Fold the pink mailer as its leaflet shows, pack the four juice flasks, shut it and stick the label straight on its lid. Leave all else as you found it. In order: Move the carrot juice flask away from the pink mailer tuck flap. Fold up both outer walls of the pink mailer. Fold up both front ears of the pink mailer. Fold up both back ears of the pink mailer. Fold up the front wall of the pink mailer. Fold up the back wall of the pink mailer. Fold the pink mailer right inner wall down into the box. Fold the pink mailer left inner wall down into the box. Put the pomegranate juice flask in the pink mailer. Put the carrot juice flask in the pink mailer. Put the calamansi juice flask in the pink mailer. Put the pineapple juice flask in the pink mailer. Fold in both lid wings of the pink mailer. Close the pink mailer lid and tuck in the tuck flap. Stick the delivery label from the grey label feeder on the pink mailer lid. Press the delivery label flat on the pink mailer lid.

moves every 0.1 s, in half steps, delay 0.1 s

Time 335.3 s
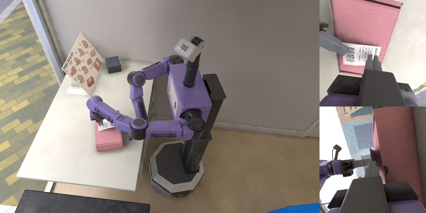C553 R441825458403506523507600502000e479754493 L422825456501600500402501481000e488755406

R497500500 L501536507
R496494498 L500524503
R502492499500500500513 L500514500
R515492496 L500510500
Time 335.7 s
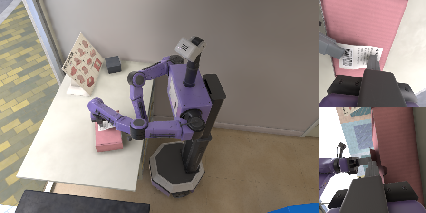C553 R441826458403506523507600502005e479755493 L422830457500600500402500481000e487759408

R528494493
R543494493500498500500e511490485
R557492497499494498500e511490485
R543484524498484501500e498474507 L496506498
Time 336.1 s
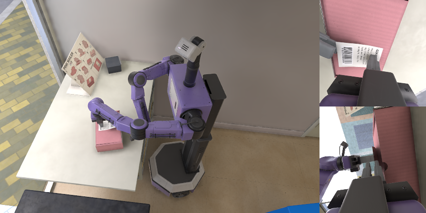C553 R446824457403506522507600502013e481754491 L422830457500600500402500482000e487759408

R521478553497474503500e486456530 L499500498
R502472581497464505500e477442550 L508492501
R497468596497458505500 L521484503
R495468598497458505500 L540484508
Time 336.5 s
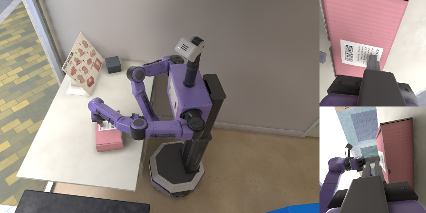C553 R450820467400505505505600501013e479747495 L423830457501600500402501482000e488759408

R499470589498460504500 L553494511
R500478562498472504500 L545508507
R499488537500484503500 L527518504
R499496514 L508518501
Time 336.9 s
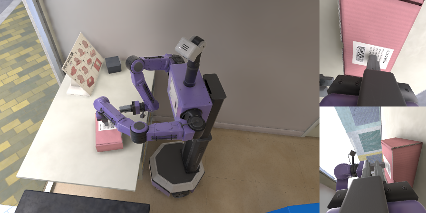C553 R450815481402502482502600500013e477736504 L430829459500600500402500481000e488756401

L502508499
L506492501
L515484503
L535482508
